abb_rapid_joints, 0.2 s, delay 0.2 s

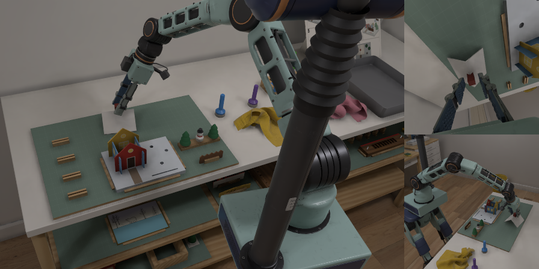R joints -6 54 25 75 6 44 -74, 594 342 86, 0 45 -90, -100 1 0, 40. Torso joints 343. Base. Camera -451 427 884, 71 -26 -66, -27 -96 8
MoveAbsJ [-6.0,53.9,25.5,75.2,6.2,44.3,-73.6], vmax, fine, tool0;
g_MoveTo 40.0;
Set_torso [343.2];
Set_base [0.0,0.0,0.0];

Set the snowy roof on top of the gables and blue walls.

g_MoveTo 10.4;
Set_base [-0.1,0.1,0.0];
